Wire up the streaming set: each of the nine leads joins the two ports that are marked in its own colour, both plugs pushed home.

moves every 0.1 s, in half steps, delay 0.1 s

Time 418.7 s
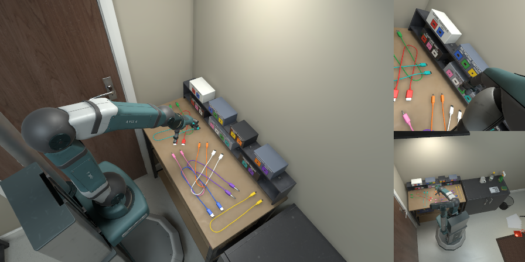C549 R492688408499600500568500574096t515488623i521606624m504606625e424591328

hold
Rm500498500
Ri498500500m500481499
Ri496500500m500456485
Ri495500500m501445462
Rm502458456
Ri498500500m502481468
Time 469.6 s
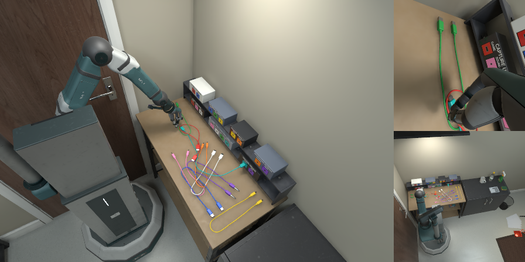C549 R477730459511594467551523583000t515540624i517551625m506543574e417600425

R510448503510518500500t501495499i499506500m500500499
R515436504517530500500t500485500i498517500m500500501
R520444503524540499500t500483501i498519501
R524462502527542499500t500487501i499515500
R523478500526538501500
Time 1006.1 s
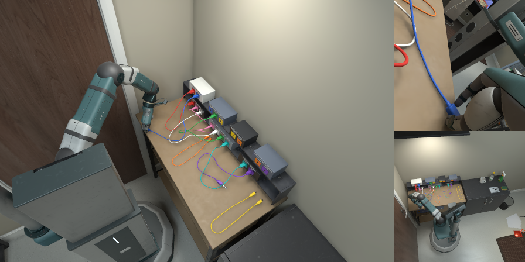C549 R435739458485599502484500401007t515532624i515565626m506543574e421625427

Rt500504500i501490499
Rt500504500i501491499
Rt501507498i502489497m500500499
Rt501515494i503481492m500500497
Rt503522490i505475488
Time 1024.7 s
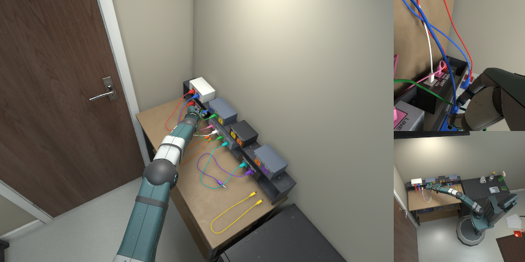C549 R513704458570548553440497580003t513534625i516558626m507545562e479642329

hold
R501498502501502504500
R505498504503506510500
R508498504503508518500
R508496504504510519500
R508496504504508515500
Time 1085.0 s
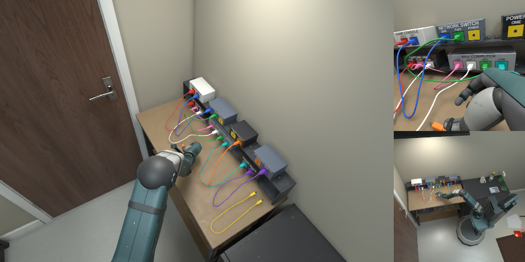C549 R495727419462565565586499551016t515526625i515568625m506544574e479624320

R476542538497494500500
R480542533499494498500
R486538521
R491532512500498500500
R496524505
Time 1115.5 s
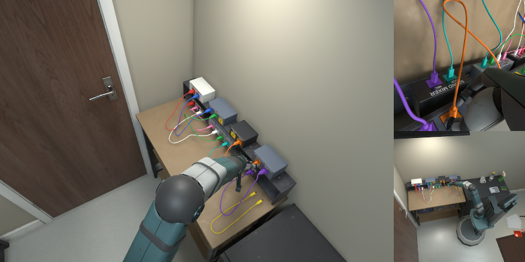C549 R567703380588542522456554572012t515527624i515566625m507543572e495605296

R471476494500496500500m499500502
R462468489500496500500t500497500i500503500
R464462472503500500500
R472458456504504502500
R477452440506510505500
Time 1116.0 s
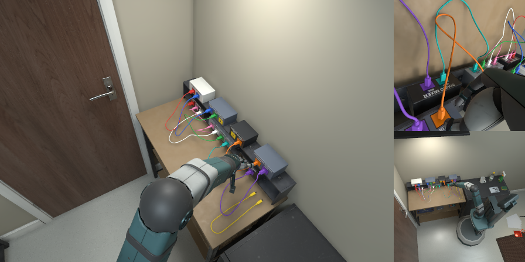C549 R559694374588542523455553572016t515525624i515569625m506543574e488597288

R479450426509516508500
R494462412516524511500
R513480403522534513500
R533504403526540515500
R545524409529544516500
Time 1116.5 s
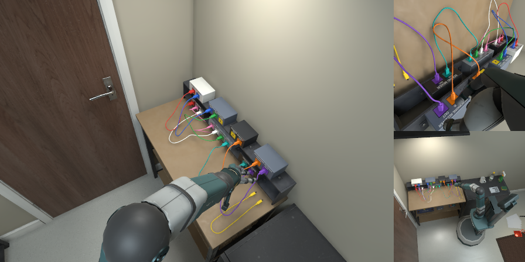C549 R560688348586550506475532591017t515524624i515569625m506543574e481588273

R551542417530542513500
R555558427530540510500
R553574441526534508500
R549586456522528506500
R544594475518520504500
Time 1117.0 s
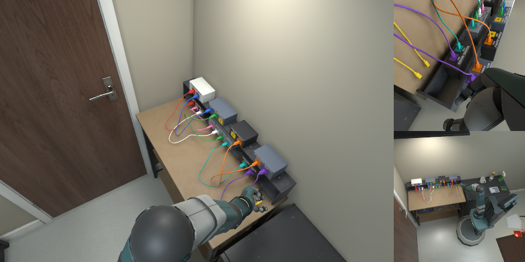C549 R572705332581558494502508600017t515524624i515569625m506543574e495594277

R539598488514514502500
R532596506510508500500
R524586525506502498500
R511564544504496499500
R499542556502492499500
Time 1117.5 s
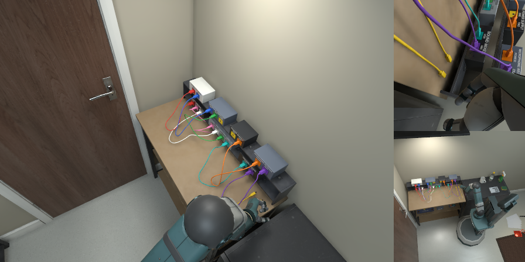C549 R580728336581559494508499600017t515524624i515569625m506543574e512612290

R490522557500490500500
R487508550500490500500
R487502542500492500500
R491500532500494500500
R494498519
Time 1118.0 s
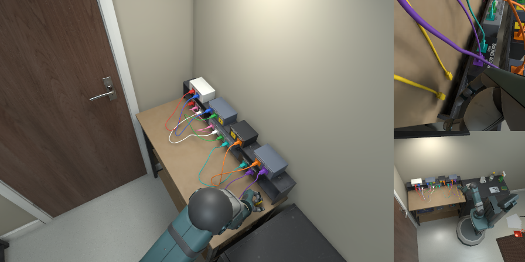C549 R578731348581559500501500600017t515524624i515569625m506543574e511617296

hold
hold
hold
R502518509500498500500
R503534518
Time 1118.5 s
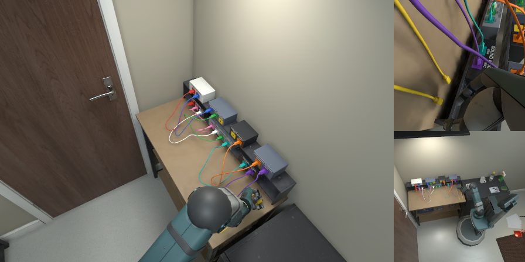C549 R577733350581559501500500600017t515524624i515569625m506543574e512618297

R504536515499498498500
R500530507
R500522503
R498516501
R500508500
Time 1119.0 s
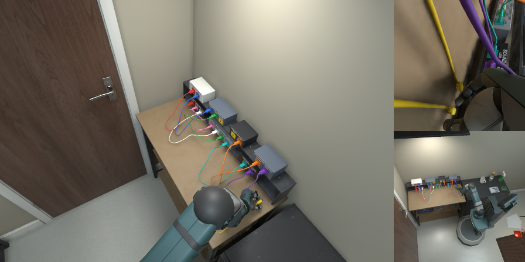C549 R578740352581558501498500600017t515524624i515569625m506543574e514624300

hold
hold
Rt500505500i500495500
hold
Rt500505500i500495500
Rt500504500i500495500
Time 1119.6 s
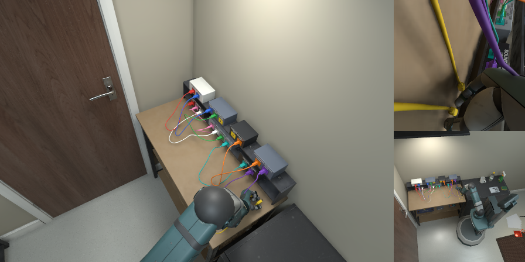C549 R578741352581558501499500600011t515528624i515565625m506543574e515625300

Rt500504500i500495500
Rt500504500i500495500
Rt501504500i501494500
Rt500504500i501494500
Rt500502500i500496499
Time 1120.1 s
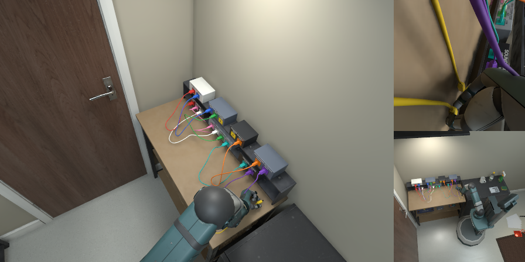C549 R578740352581558501499500600004t515533625i516560626m506543574e515625300

Rt501507498i502491497m500500499
Rt501512496i502487495m501500497
Rt501507497i501493497
Rt500504498i501495498m500500497
Rm500500497
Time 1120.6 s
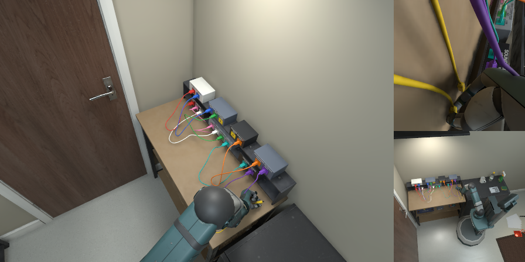C549 R578740352581558501499500600001t515534624i516558625m507543571e515625300

Rt500504499m500500497
Rt500505499m500500497
hold
Rm500500497
hold
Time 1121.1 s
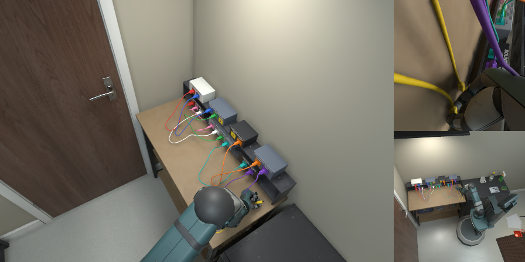C549 R578740352581558501499500600002t515534624i516558625m506543567e515625300

hold
Ri501494498m500501499
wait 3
R500500497
R501494484500502500500
R502486466501506502500
R502474449500508503500
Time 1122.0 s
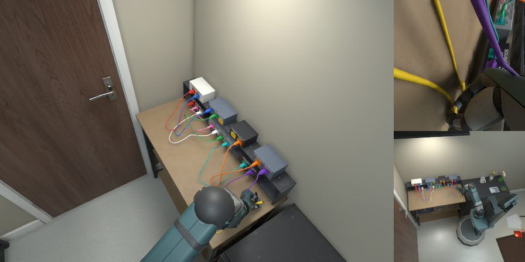C549 R578740350581558500500500600002t515534624i516558625m507544565e515623298

R499462438500510503500
R488446434498510504500
R475430436495508506500t501506499i501493498m500500499
R461420447492504509500t501508498i501491497m500500498
R450414460490500510500t501510497i501490496
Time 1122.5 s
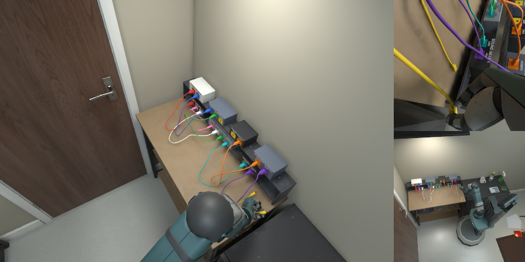C549 R574726333578562493507502600002t515534624i516558625m507545564e506605286

R444412472490496510500t501511497i502488496
R438412481490494513500t501512496i502487495
R434414489488492514500t501514496i502486495
R431416494486490515500
R427418502485488516500i503485495
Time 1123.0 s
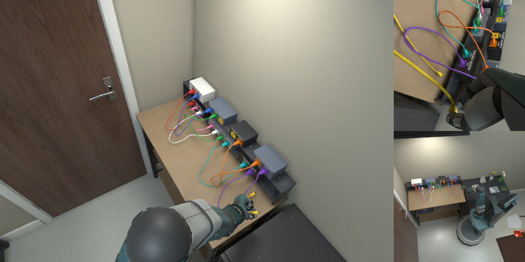C549 R557703327572569491501512599001t516535624i516558625m507544563e482587268

R423422507483486518500
R418426511483484518500
R416430515484482515500
R413434517484480515500
R410438517482480516500
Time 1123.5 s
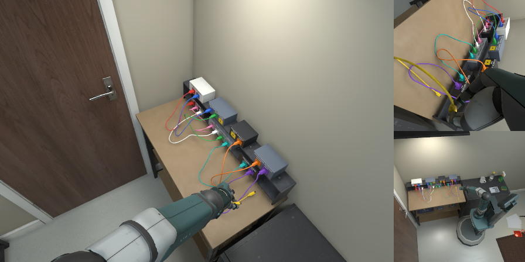C549 R536683329563577490484526595000t516536624i517558626m507544563e463583251

R407440519482478513500
R403444520484476512500
R402446519484474509500
R400448517486472508500
R398450517486472508500
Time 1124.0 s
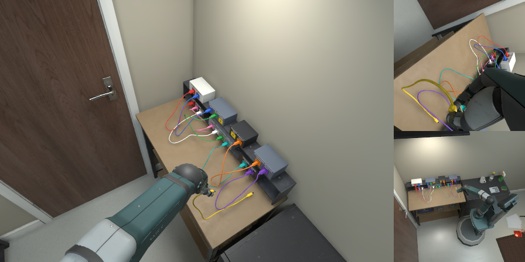C549 R511669333557581491461537584000t516536624i517558626m507544563e457583240

R398450517488472507500
R396452518489470506500
R394454519490468503500
R392456523492468503500
R393458527494468502500
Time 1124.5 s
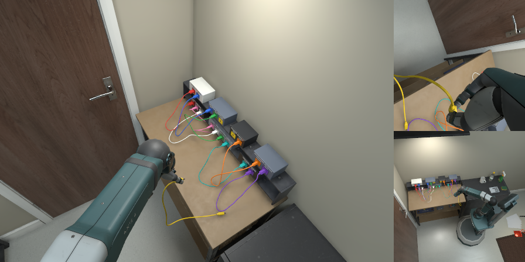C549 R482655337556583500436543564000t516536624i517558626m507544563e459584235

R398464534496470501500
R404470542498472501500
R416478548503476500500
R430486550506482501500
R447494549508488501500
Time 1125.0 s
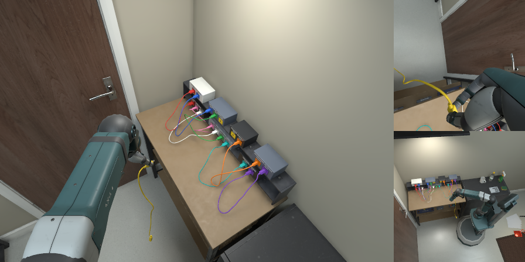C549 R462648347555583511424544548000t516536624i517557626m507544563e462583243

R463498545508492501500
R479500526506496501500
Rt502510496i501487495m500501500
Rt502506498i500492497
R497498500t502504499i500493498
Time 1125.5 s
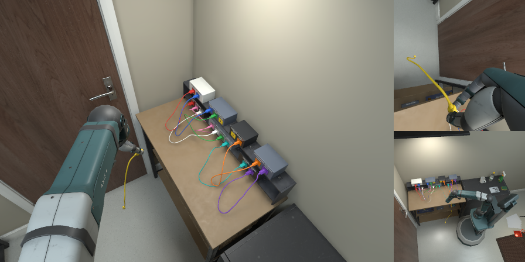C549 R456648354553583518421541546001t516535624i516557626m507545563e462583247

Ri500494498
Rt500505499
R500500500
hold
hold
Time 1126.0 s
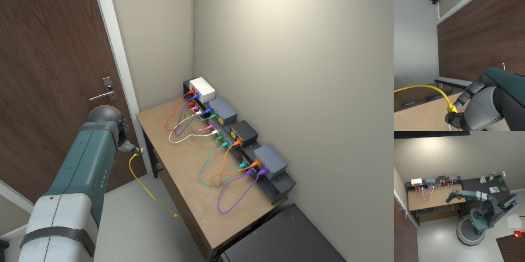C549 R456647354553583518421541546002t517534624i516557626m507545563e462583247

hold
hold
Rt499506498i501494498
hold
hold
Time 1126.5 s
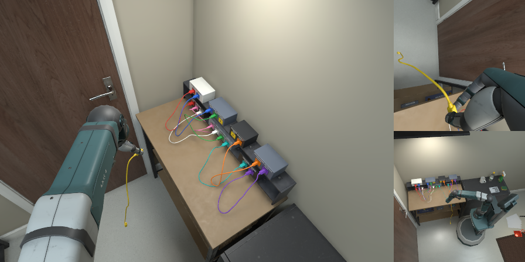C549 R456647354553583518421541546002t517535624i516558626m507545563e462583247

hold
hold
hold
hold
hold
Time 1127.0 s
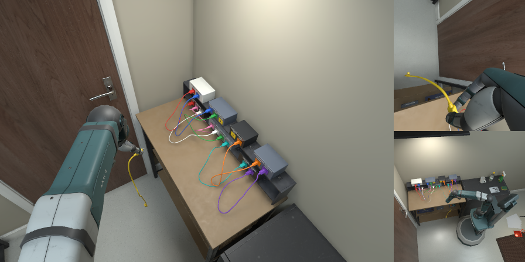C549 R456647354553583518421541546002t517535624i516558626m507545563e462583247

hold
hold
Rt498505499i501493498m500499501
hold
hold
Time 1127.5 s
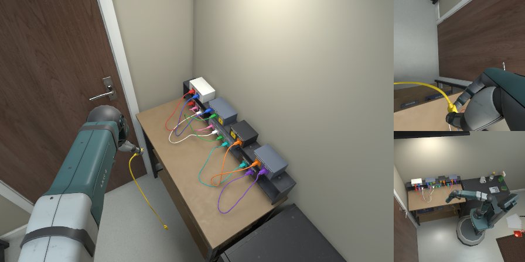C549 R456647354553583518421541546002t516535624i516558626m507545563e462583247

hold
hold
hold
hold
Rt501506498
